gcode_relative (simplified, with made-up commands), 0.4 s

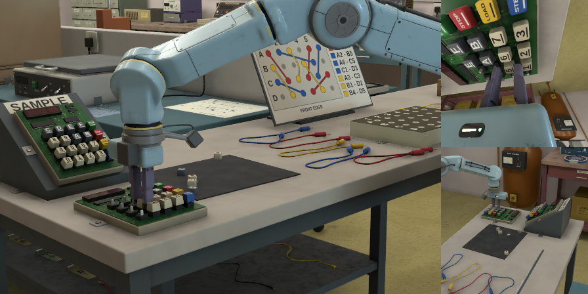R 632 -394 910, 1 0 -100, 3 100 0, 22. Camera 1334 548 1259, -66 -71 -23, -73 68 -2

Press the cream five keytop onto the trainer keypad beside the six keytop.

G91 G1 X0.1 Y0.3 Z11.9 A0.0 B0.0 C0.0 S29.6
